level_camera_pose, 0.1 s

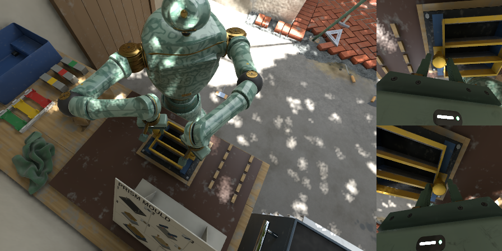R -121 700 295, 1 100 0, -100 1 1, 39. L 43 696 201, -1 100 1, -68 -1 73, 39. Base. Camera 815, 3 91 42, 100 -3 0
R470675324501600500400501501039 L511674300499600501432499573039 B500500500

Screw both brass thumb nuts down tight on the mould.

R470675324501600500411501455039 L511674300500600501406500533039
